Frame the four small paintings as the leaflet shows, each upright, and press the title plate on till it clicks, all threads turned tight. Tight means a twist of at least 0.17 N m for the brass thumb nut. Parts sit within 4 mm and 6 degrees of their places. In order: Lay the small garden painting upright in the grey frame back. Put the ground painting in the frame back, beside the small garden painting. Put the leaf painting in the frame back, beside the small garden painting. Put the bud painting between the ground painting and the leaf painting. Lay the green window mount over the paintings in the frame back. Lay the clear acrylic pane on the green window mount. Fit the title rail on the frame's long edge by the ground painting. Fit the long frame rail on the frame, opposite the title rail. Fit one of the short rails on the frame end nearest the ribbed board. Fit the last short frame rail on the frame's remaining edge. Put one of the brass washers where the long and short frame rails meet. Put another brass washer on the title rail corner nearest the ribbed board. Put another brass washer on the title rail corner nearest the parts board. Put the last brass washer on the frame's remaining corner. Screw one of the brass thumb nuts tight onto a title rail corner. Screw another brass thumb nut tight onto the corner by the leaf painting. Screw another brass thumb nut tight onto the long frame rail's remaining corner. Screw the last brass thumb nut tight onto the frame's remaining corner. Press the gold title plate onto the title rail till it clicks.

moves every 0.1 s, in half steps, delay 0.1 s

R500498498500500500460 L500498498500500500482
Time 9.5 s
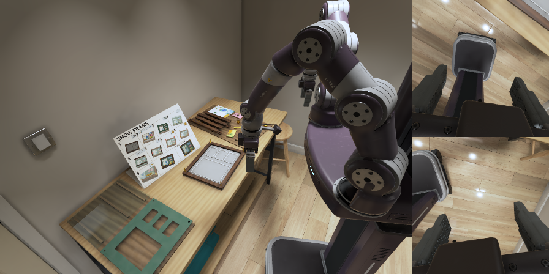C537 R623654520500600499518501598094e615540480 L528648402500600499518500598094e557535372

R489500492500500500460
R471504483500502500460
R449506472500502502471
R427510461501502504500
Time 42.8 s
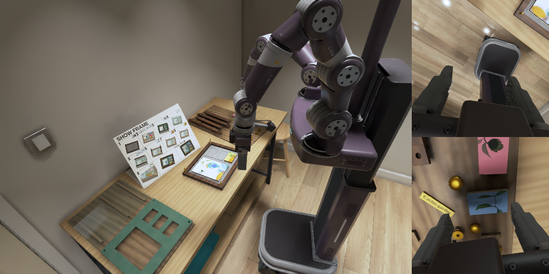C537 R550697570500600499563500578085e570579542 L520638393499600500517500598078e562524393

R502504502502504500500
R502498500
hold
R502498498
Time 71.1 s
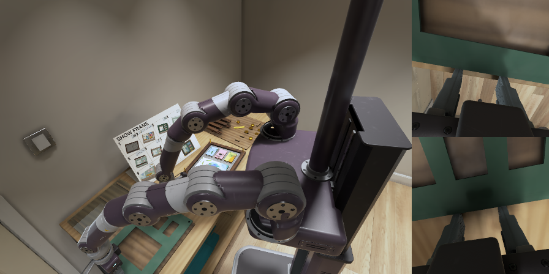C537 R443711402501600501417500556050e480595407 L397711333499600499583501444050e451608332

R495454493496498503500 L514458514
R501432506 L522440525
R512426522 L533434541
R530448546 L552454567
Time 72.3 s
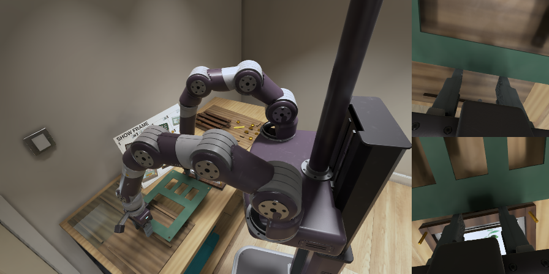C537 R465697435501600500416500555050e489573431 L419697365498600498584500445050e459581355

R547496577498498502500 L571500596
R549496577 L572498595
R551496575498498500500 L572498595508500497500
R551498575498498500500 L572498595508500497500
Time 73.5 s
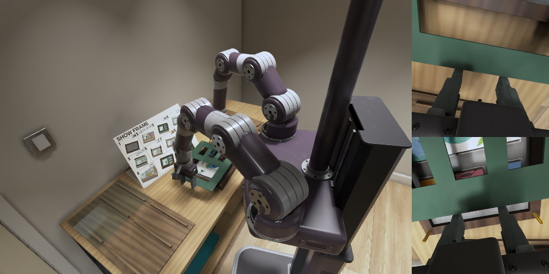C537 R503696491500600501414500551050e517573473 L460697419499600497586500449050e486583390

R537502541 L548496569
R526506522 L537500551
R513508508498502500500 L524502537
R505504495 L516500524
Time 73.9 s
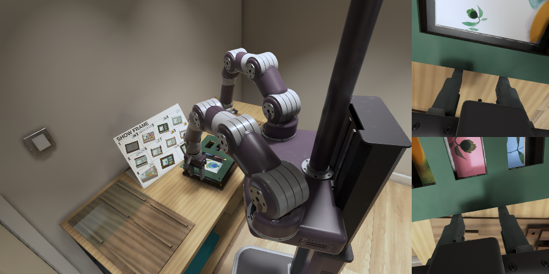C537 R512697505500600501414500550050e525575480 L469698433499600497587499450050e493588395

hold
hold
hold
hold
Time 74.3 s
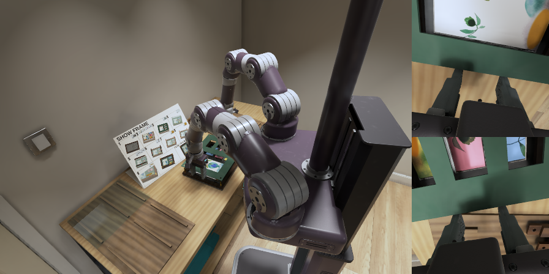C537 R514697507501600502414500550050e525576481 L471699435499600497587499450050e494589396

R498510478 L506500509
R500520474 L505506505506504499500
R500522476 L505508507
R498518478494502501500 L506508509506504499500
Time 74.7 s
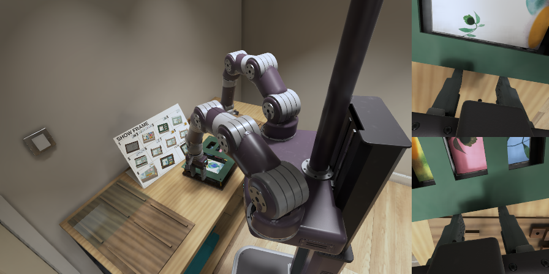C537 R514700506501600502414500551050e525577481 L471701434499600497586500450050e493589396

R499514480 L506506511
R499510482496502501500 L506504513
hold
R497502482
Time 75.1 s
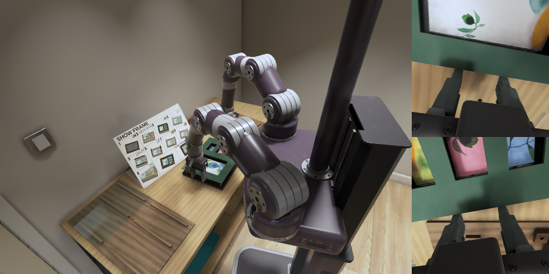C537 R514703506501600502414500551050e525580481 L471703434499600497586500449050e493591396

hold
hold
R499508482 L508504513
R499516482 L508512513
R497520482 L506514513
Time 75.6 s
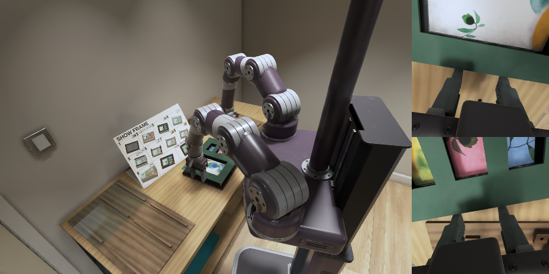C537 R514704506501600502414499551050e524581481 L471704434499600497586500449050e493592396

R497520482 L506512513
R499518482 L506512513
R499516482 L506510513
hold
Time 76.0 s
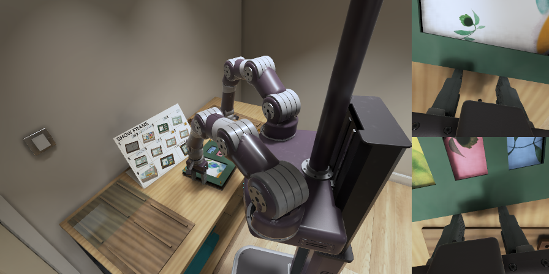C537 R514707506501600502414500551050e524585482 L471707434499600497586500449050e493596396

L506498513
hold
hold
hold
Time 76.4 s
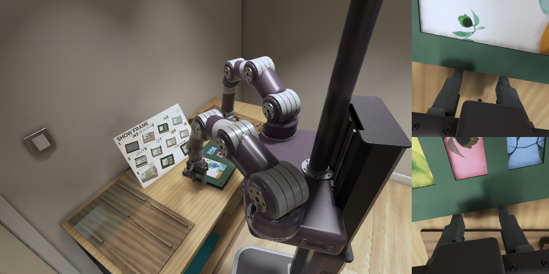C537 R514709506501600502414500551050e524586482 L471709434499600497586500449050e493598396

R500500490494502501460 L503492508
R505500495494502501460 L500492500
R507498503496502501460 L497496494
R506494509 L494496489
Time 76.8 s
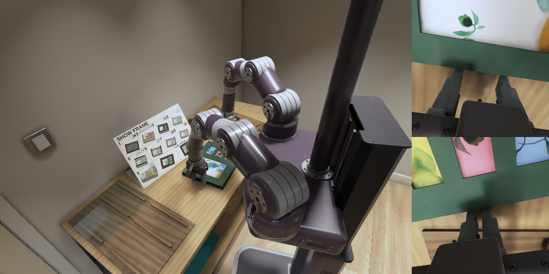C537 R515709505501600500414501551000e525586483 L470708434499600499586501449050e493597396

R505480507 L496478488
R500460500500502502500 L499454492
R487440494500514502500 L501432482500496500500
R470434491500530500500 L500422462500490500500
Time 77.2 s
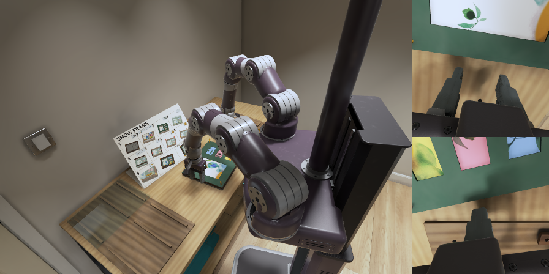C537 R515703507500600499416500554000e526583483 L469702432499600500586501449050e492591395

R449454486500550500500 L497428434500482498500
R430480481498564500500 L496440412498474498500
R422494480498570500500 L495446406498472498500
R422498482500572500500 L494448404498472500500
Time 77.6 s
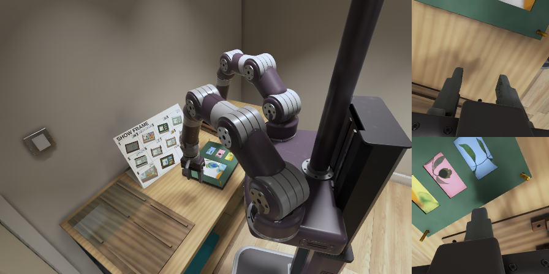C537 R502696504500600499444501583000e520575478 L469687417499600501593501462050e490572388

R426500482500574500500 L496448401498472500500
R426496482500572502500 L496448401498472498500
R428496481498568502500 L496448401498472498500
R432498483498566502500 L496448401498470498500
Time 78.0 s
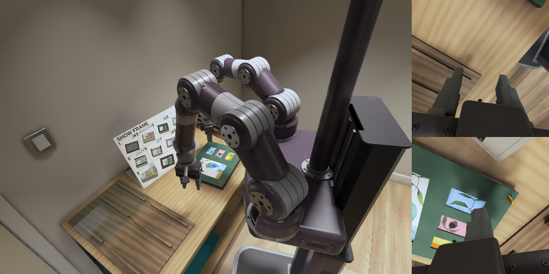C537 R486696501500600500496500600000e510578473 L467676397499600501598501483050e489557375

R443498485500556502500 L496450401498470498500
R453498487500544502500 L496448401498472500500
R468498491500532502500 L496448401498472500500
R481496495500520502500 L496448401498472498500
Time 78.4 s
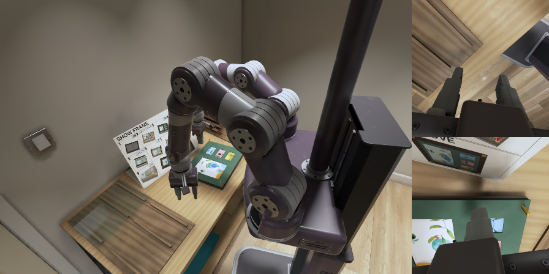C537 R473696498500600500535500594000e503582469 L466664376499600501600501504050e490544360

R491498495500510502500 L496448401496472499500
R497498496 L496450401496470499500
L496450401498470498500
L494448402498472500500
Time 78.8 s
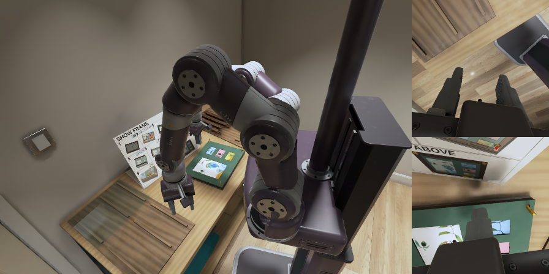C537 R471696498499600500542501591000e502582469 L465653355500600501596500526050e494534344

L494450404496474501500
L495452410496474499500
L497458421498476498500
L497466436498482500500
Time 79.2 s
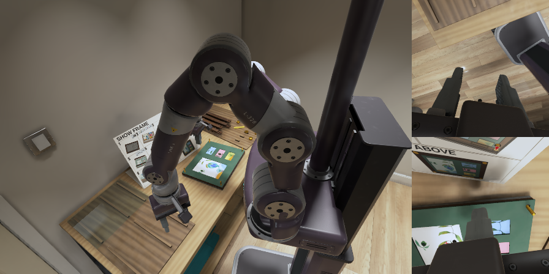C537 R472696498499600500541501591000e502582469 L463642335500600501589500545050e502528331

L498476452496486501500
L499484468496490499500e501490492
L499490482
hold
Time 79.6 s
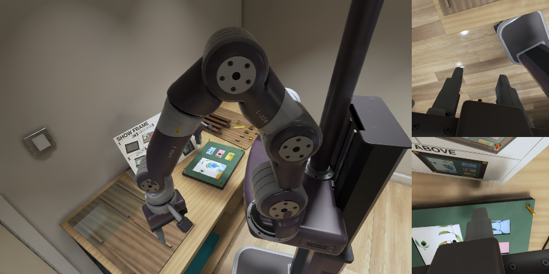C537 R472695498499600500541501591000e502582469 L463637326500600500585500553050e506525327

L504500497500500500500
hold
hold
hold
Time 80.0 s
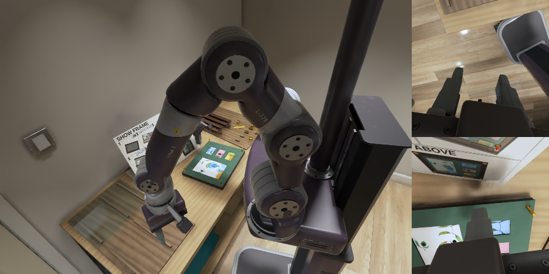C537 R471696498499600500541500591000e502582469 L463637326500600500585500553050e506525327

hold
L500500498
L499500496
hold
hold
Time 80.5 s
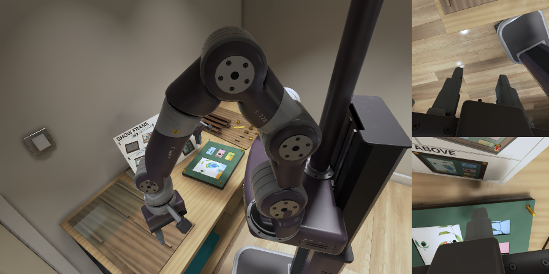C537 R471696498499600500541500591000e502582469 L463638326500600500585500553050e506525327

hold
B502504502
B506516507
B510530514
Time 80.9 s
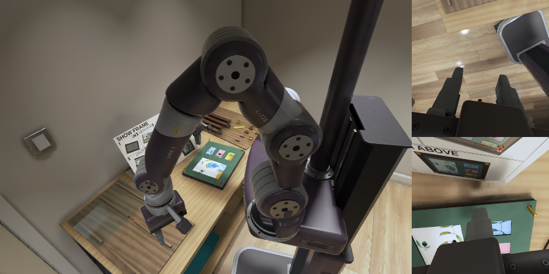C537 R470696497499600499541501591000e501582468 L462637325500600499584501554050e505525326

B512538518
B513538518
B510529513
B505514507
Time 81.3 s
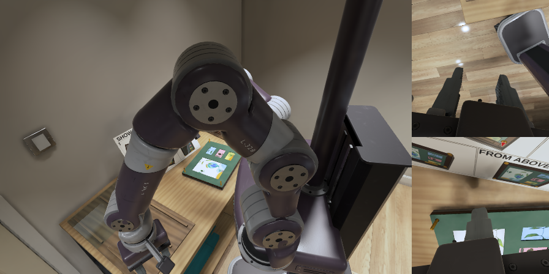C537 R455695479500600500537500593000e487582452 L455638306500600500582500557050e498525311

B504507505
B508513508
B514523513
B520533519
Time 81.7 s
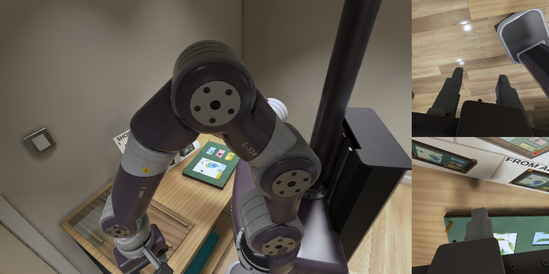C537 R449696473499600499534502594000e481582446 L454636301499600499580501560050e496525304

B525542525
B528549529
B530553531
B532554532
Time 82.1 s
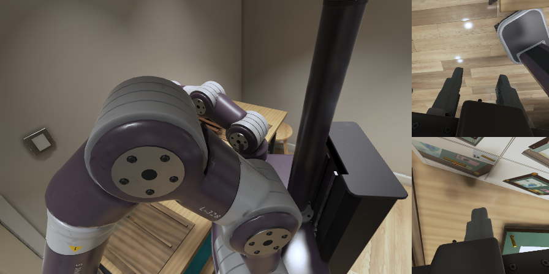C537 R422696445500600500526500596000e460582425 L440638274500600500575500566050e484525285

B532553532
B530551531
B527548528
B524541524
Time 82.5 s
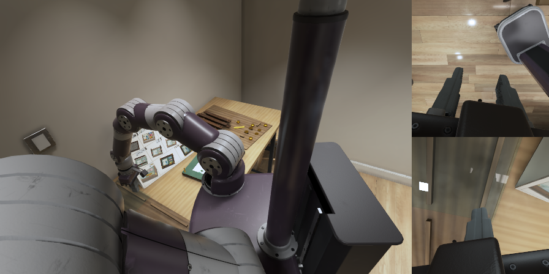C537 R396696414500600500517500599000e435582397 L430638245500600500569500573050e473525260

B520533520
B514523514
B508513508
hold
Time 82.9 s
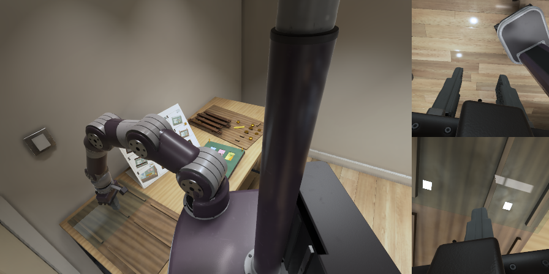C537 R382695394500600500512500599000e421582377 L426638227500600500565500576050e468525243

hold
hold
hold
hold
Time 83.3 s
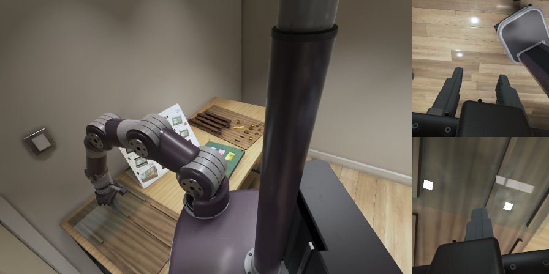C537 R382696394499600499511501599000e420582375 L427637228500600499564500577050e467525241

L499500496
hold
hold
R489498506500512500500
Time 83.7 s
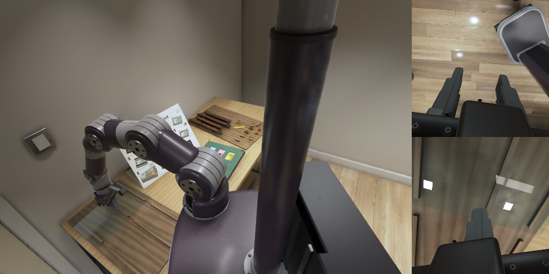C537 R382696394499600500511500599000e420582375 L426638227500600500564500577050e467525241

R470498513500526500500
R455498520500536500500
R445500525500544500500
R447502525500544500500
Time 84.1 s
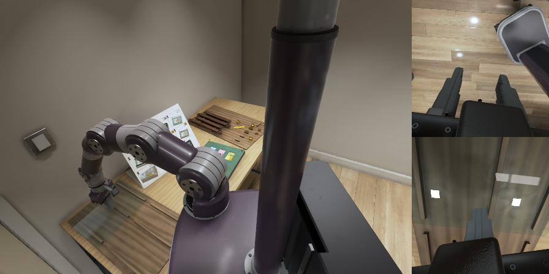C537 R376696397500600500528500596000e418587376 L426638227500600500564500577050e467525241

R457506519500538502500
R472512513500524502500
R485514507500514502500
R494510503
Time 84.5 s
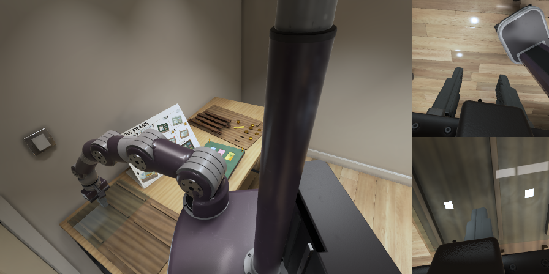C537 R366698401500600500554500584000e416598377 L426638227500600500564500577050e467525241

hold
hold
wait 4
R502496498
hold
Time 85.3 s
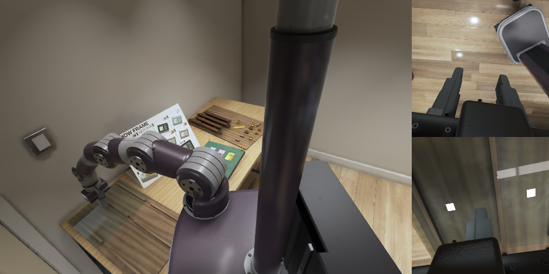C537 R365699402499600500556500583000e416601377 L426638227500600500564500577050e467525241

R504496497
hold
hold
R502500500
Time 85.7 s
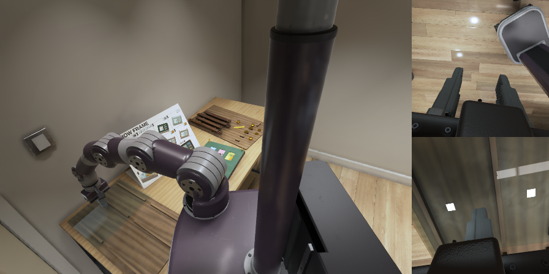C537 R365699401499600500556500583000e416600377 L426638227500600500564500577050e467525241

R502504500
R504506501
R505506503
R505508505
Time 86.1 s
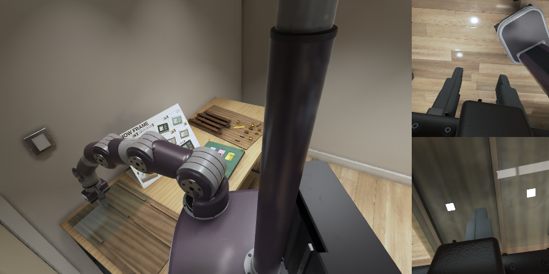C537 R365700402500600500556500583000e416601377 L426638227500600500564500577050e467525241

R503508504
R503508504
R505508503500500500500
R505508503
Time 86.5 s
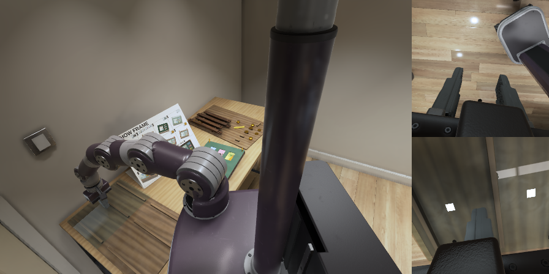C537 R366702403500600500556500583000e416604378 L426638227500600500564500577050e467525241

R503506504
R503506504
R505508503
R505508503500500500500
